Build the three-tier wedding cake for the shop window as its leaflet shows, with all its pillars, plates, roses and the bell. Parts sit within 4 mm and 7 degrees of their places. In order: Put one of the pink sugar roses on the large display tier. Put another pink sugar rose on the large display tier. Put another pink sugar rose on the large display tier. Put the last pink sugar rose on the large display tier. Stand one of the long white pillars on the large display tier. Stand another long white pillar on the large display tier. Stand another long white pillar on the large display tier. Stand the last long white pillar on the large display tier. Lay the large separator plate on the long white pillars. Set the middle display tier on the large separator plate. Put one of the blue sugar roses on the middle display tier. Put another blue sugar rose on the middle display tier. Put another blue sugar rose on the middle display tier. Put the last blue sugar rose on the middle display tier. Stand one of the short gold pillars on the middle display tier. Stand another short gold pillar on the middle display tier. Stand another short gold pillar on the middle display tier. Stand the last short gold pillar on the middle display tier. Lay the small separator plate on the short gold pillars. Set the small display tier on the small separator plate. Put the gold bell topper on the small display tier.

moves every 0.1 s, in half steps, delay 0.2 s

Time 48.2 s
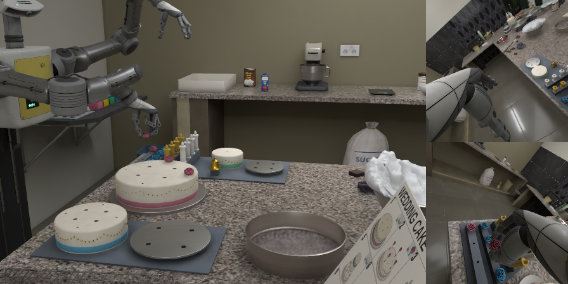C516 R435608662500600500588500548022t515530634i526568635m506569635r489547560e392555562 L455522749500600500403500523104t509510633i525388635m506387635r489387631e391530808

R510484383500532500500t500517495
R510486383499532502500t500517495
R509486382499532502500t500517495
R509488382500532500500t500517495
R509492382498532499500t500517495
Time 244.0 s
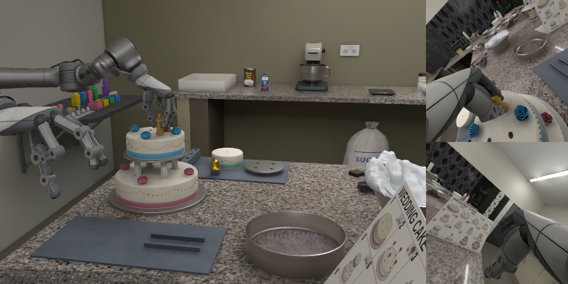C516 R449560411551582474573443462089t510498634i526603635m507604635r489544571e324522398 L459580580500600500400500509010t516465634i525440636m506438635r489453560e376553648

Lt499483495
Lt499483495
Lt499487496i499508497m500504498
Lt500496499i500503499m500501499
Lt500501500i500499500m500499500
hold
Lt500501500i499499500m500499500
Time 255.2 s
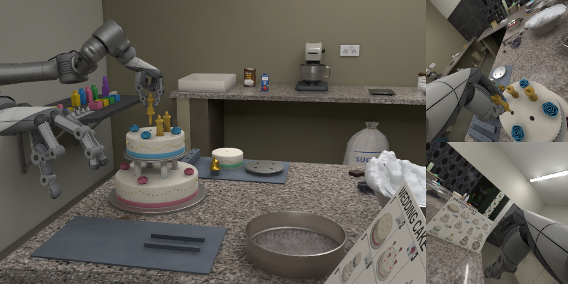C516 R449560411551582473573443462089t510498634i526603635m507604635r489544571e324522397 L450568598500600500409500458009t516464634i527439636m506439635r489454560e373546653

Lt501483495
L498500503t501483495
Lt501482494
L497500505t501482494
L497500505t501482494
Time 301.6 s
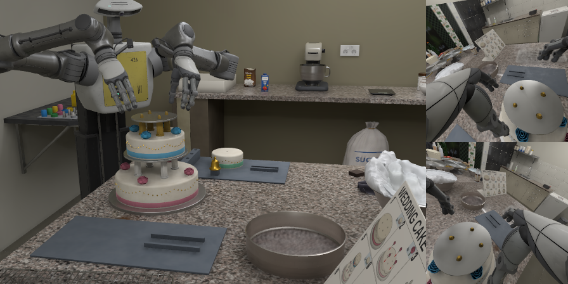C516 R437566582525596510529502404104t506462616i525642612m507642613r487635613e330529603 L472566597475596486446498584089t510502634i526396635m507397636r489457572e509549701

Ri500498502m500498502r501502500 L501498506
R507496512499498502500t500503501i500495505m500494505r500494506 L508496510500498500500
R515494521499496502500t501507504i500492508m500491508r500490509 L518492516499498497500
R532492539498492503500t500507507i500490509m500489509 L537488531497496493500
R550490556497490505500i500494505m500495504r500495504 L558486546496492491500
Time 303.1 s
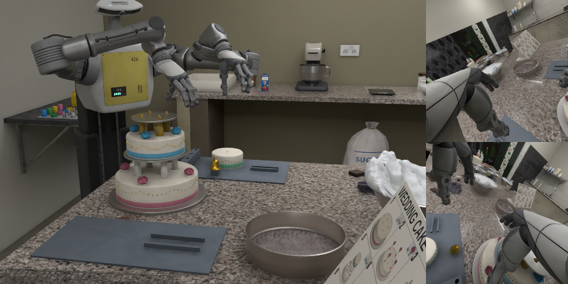C516 R477575627510599507558500419104t507474626i525628624m507629624r488630620e382531601 L522563634507596474432524569089t510502634i526396635m507397636r489457572e535551742

R577566587494482506500t500497498i500502499m500501500 L602494579495486482500
R575568588494482506500 L602496579495486482500
R576568586495480504500 L603496577493486481500e511502587
R574568585495482504500 L602496574493486481500e506498587
R567564578495484504500 L601494576495486482500
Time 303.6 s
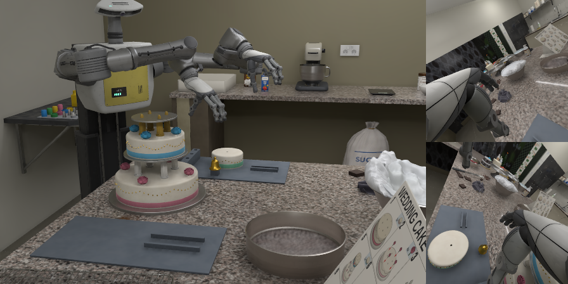C516 R498593650503600503571500430104t507473626i525629624m507630624r488630620e409540612 L551562654526592470429539559089t510502634i526396635m507397636r489457572e540552767

R557560567496486502500 L599494575495486482500
R541556547497488501500 L592496568494488484500
R525552528 L581496559494488484500
R512540515501496498500 L566494549494490487500e495502542
R504526505 L551496539498492489500e495496535
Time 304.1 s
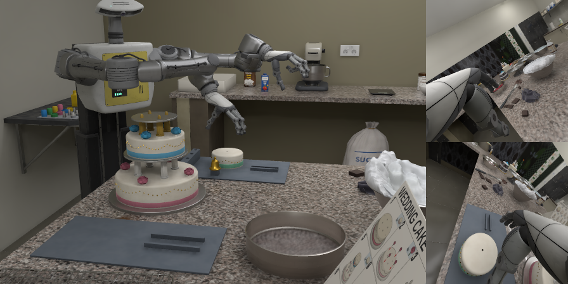C516 R511609665499600500579501438104t507474626i525629624m507630624r488630620e425548624 L577561673542585470429552548089t510502634i526396635m507397636r489457572e539552787

R501512503 L533496526498496492500
L518498516
L508498510499498497500
hold
hold
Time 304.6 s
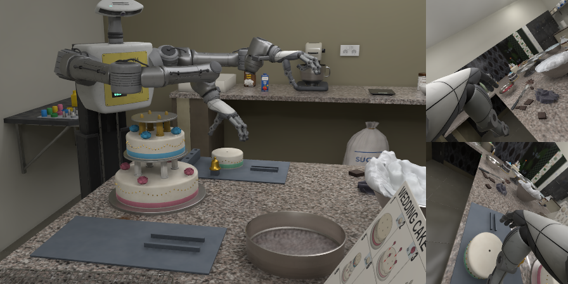C516 R512613666499600500579500439104t507474626i525629624m507630624r488630620e426550625 L586560679548582470431557544089t510502634i526396635m507397636r489457572e538552793

hold
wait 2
R494498498 L495496497
L493496496
R495498497
hold
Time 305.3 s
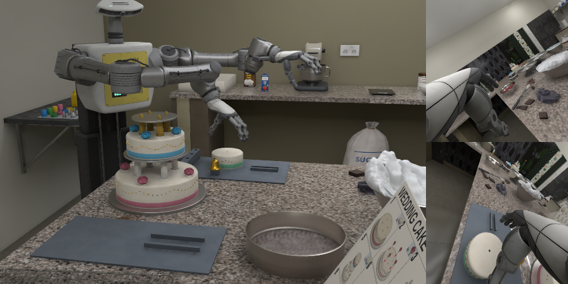C516 R512613666500600500579500439104t507474626i525629624m507630624r488630620e425550624 L586560679548582470431557544089t510502634i526396635m507397636r489457572e538552793

hold
hold
R497514501
R496532500
R496544500
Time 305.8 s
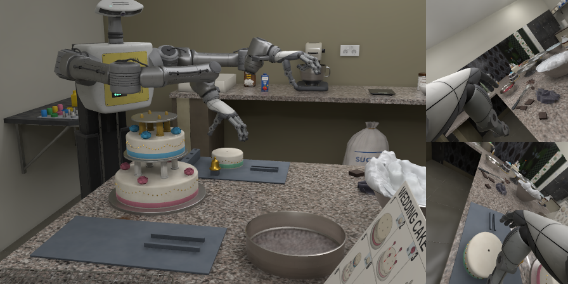C516 R512614666500600500579500439104t507474626i525629624m507630624r488630620e425551624 L586560679548582470431557544089t510502634i526396635m507397636r489457572e538552793

R496548500
R497548501498500499500
R497548501
R497536501e500530504
R497524501e500526504
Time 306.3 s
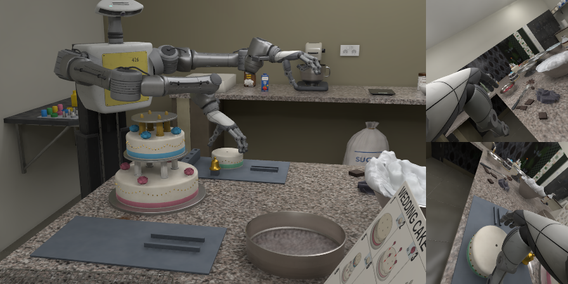C516 R512627666500600499579500439104t507474626i525629624m507630624r488630620e426557626 L586560679548582470431557544089t510502634i526396635m507397636r489457572e538552793

R496510500
hold
hold
R497498501
Rt500501500i500499501m500498501r500499501
Rt501505501i500496504m500495504r500496503
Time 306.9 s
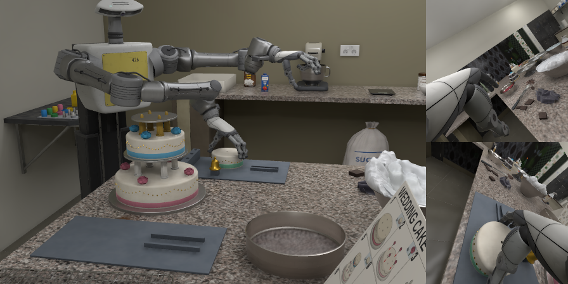C516 R512630666500600499579500439104t507474626i525629624m507630624r488630620e426560626 L586560679548582470431557544089t510502634i526396635m507397636r489457572e538552793

Rr500496503
Rt501505502i500494504m500496504r500496503
Rt501505502i500493504m500495503r500496503
Ri500493504m500495503r500496503
Rt500502501i500496502m500494503r500496503
Rt500502501i500500499m500495503r500496503
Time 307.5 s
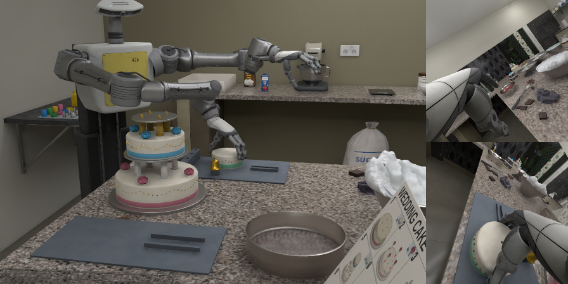C516 R512630666500600499579500439104t508481628i525622629m506623629r489624625e426560626 L586560679548582470431557544089t510502634i526396635m507397636r489457572e538552793

Rt500502502m500495503r500495503
Rt500503502i500502499m500501500r500495503
Rt500501501m500499500r500496502
Rt500513502i500494502m500495500
Rt500526504i499486504m500490502
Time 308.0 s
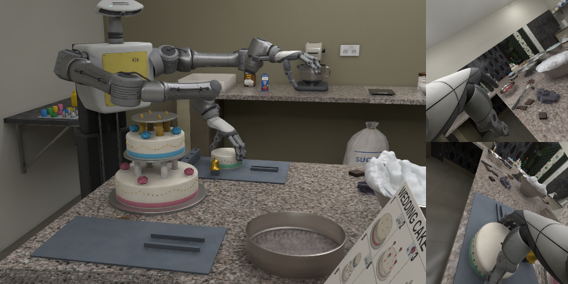C516 R512630666500600499579500439104t508483630i525622629m506619632r489617629e426560626 L586560679548582470431557544089t510502634i526396635m507397636r489457572e538552793

Rt500535504i499482505m500487502r500498501
Rt499532503m500486502r500493502
Rt499532503m500485502r500492502
Rt499531503i499484504
Rt499531503
Rt499531503i499485504
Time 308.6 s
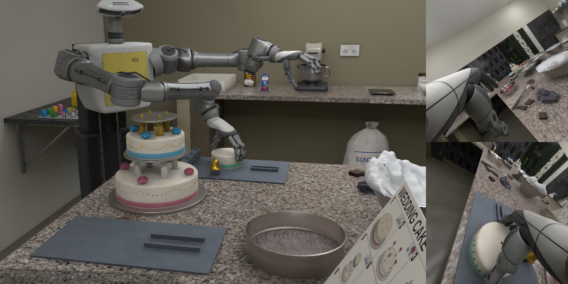C516 R512630666500600499579500439104t509489631i525617631m507619632r488616630e426560626 L586560679549582470431557544089t510502634i526396635m507397636r489457572e538552793

Rt499531503m500485502
Rt498531502r501493502
Rt498531502i499484504
R498492499t498530502m500484502r501492502
R498480499t498529502m500483502r501490502
R497458498t497529501i499482504m500482502
R492438495t497529501
R484420485t497528501
R473412471500502500500t497528501
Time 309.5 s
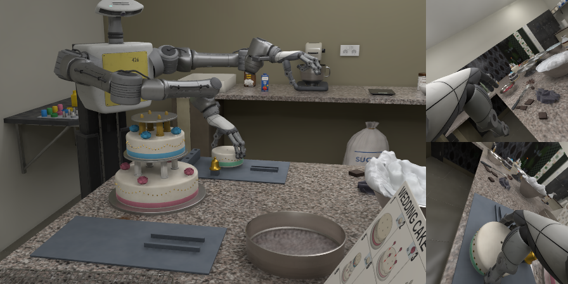C516 R512624665500600499579500439104t509490632i525619630m507620632r489617630e425556624 L586560679548582470431557544089t510502634i526396635m507397636r489457572e538552793

R463414458t497528501
R456418446502504501500t497528501e452462460
R454420442t496528502
R452422441499504502500t496527502
R451422443t496527501m499481502
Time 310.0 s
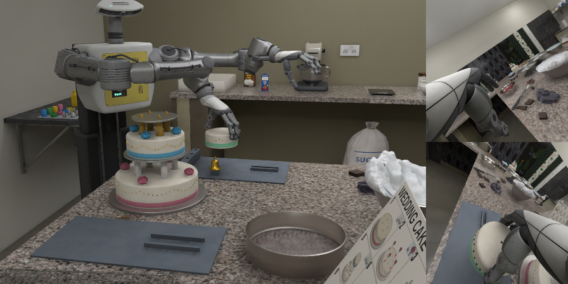C516 R504604655500600500578500437104t509490632i525619630m507620632r489617630e414544615 L586560679548582470431557544089t510502634i526396635m507397636r489457572e538552793

R453422444500504500500t496528501
R454420442t496527501
R452420441501504503500t496527502
R452422441t496527502
R452422441500504500500t495527501
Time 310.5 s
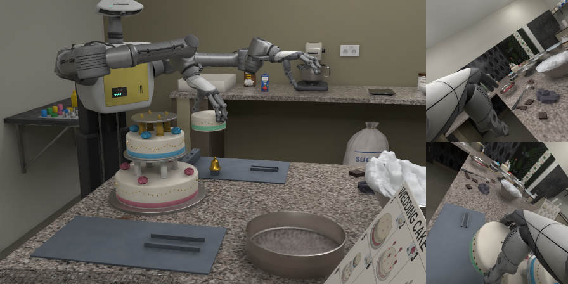C516 R493584640500600500576500435104t509490632i525619630m507620632r489617630e398532607 L586560679548582470431557544089t510502634i526396635m507397636r489457572e538552793

R452422441t495527501
R449424442500504500500t495527501
R449428439t495527501
R445436434499504502500t495526501
R442452427499504502500t495526501i499481505
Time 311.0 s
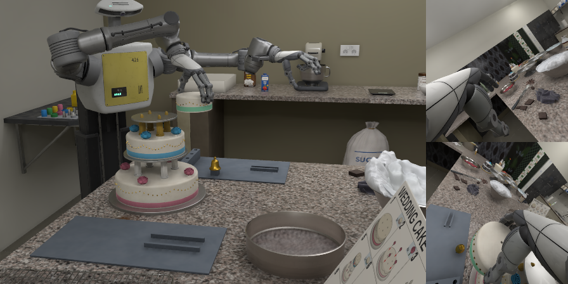C516 R481565625500600500574500433104t509490632i525618630m507620632r489617630e382523603 L586560679548582470431557544089t510502634i526396635m507397636r489457572e538552793

R436468421500506500500t494526501
R434480420500506500500t494526501
R434486420500504500500t494526501r502490502
R439494428500504500500t494526501
R448500436500504500500t494526501i498481505
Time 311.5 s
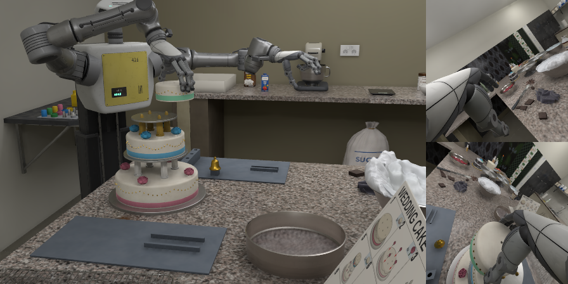C516 R466555605500600500572500430104t509490632i525619630m507620632r489617630e363522600 L585560679548582470431557544089t510502634i526396635m507397636r489457572e538552793

R461514454499504502500t494526501
R473522468t493525501m500481503
R485522483t493525501
R491514492t493525501r501489503
R494506498t493525501
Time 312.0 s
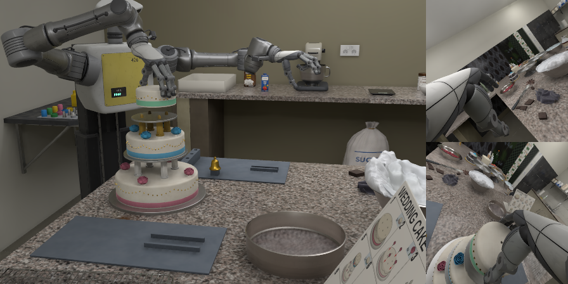C516 R456558591499600500570501428104t509490632i525619630m507620632r489617630e353525600 L585560679549582470431557544089t510502634i526396635m507397636r489457572e538552793

Rt493525501
Rt493525501r501488503
Rt493525501
Rt493525501
Rt492525501
Rt492524501
R498498503t492524501
Rt492524501
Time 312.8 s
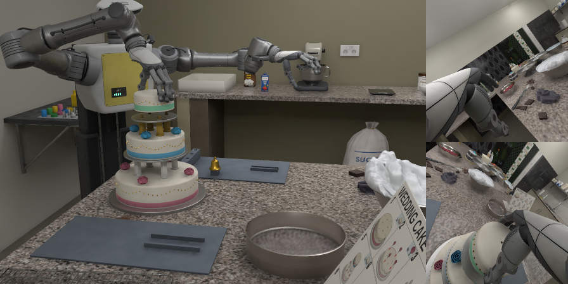C516 R455560590499600500570501428104t509490632i525619630m507620633r489617630e352525600 L585560679549582470431557544089t510502634i526396635m507397636r489457572e538552793

Rt492524500m500480502
R499496502t492524500r502489502
Rt492524501
R498500503t492524501i498480505
R495506504499500497500t492524501r501488503
R495510504t492525501
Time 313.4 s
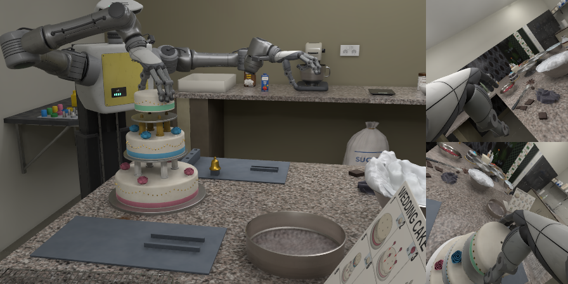C516 R455560591499600500570500428104t509490632i525618630m507620633r489617630e352525600 L585560679549582470431557544089t510502634i526396635m507397636r489457572e538552793

R496510502t492525501
R496512502t492525501r501489502
R498512503t492525501
R499510502t492525501
R497510501t492525501r502488503
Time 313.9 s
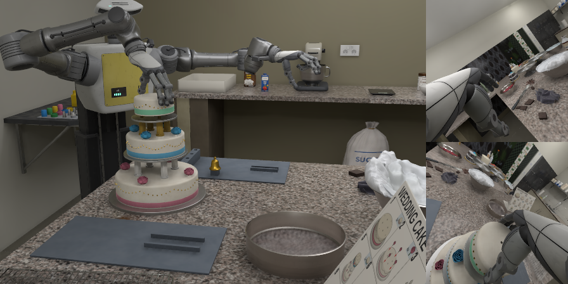C516 R455564591500600499570500428104t509490632i525618630m507620633r489616630e351527599 L585560679549582470431557544089t510502634i526396635m507397636r489457572e538552793

R497508501t492525501
R496508502t493525501
R498504503t493525501r501489502
Rt493525501r501490502
Rt493525501
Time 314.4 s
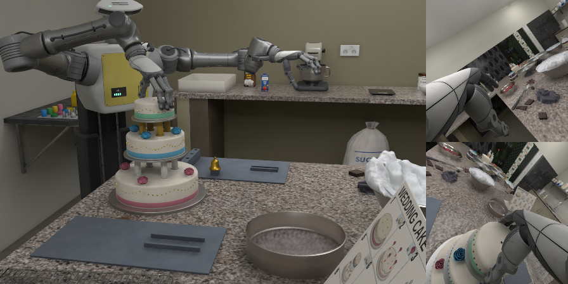C516 R455566591500600499570500428104t509490632i526618631m507620633r489617630e351528599 L585560679549582470431557544089t510502634i526396635m507397636r489457572e538552793

Rt493525501r502488503
R497500501t493525501
R497502501t496512501i499490503m500490502r501494502
Rt500501500i500500501m500500501r499500500
Rt500499500i500501500m500501500r500501499
Rt500499499i500500499m500500499
Rt500500499i500499499m500500498r500501499
Rt500500499i500500499m500501498r500501499
Rt499495497i500505496m500505496r500505497
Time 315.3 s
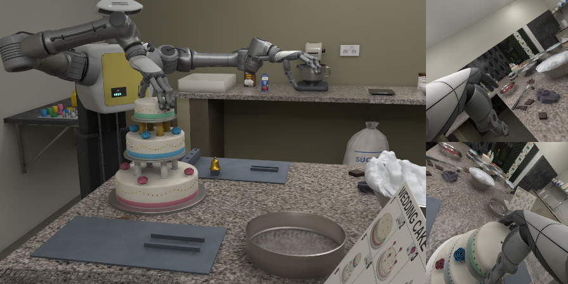C516 R455567591500600499570500428104t508487631i526621629m507622632r489618629e351528599 L585560679549582470431557544089t510502634i526396635m507397636r489457572e538552793

Rt498487495i499511492m500508494r500510493
Rt498486495i499512492m499508494r500510492
Ri499507495m499504496r500507494
Ri500501500
hold
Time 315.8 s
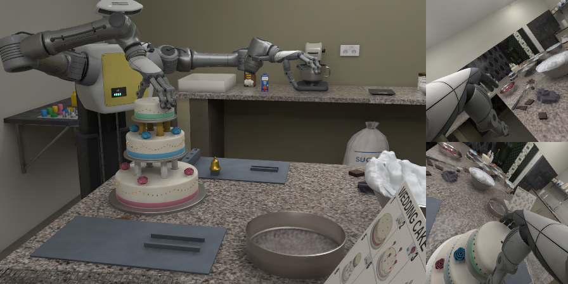C516 R455567591500600499570500428104t507475626i525632621m507630625r489628622e351528599 L585560679549582470431557544089t510502634i526396635m507397636r489457572e538552793

Ri500498502
Ri500498502
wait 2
R497488501
R497476501
R499454502
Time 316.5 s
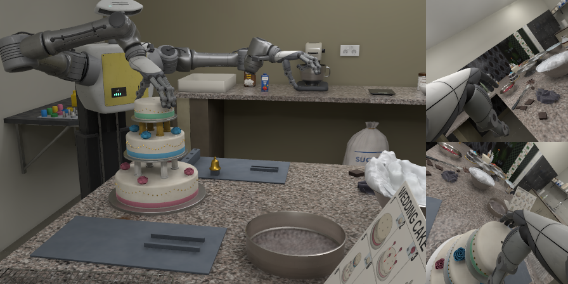C516 R455567591500600499570500428104t507473625i525630624m506630624r489630620e351528599 L585560679549582470431557544089t510502634i526396635m507397636r489457572e538552793

R498440503
R498436503
R497442501
R497458501
R497474501
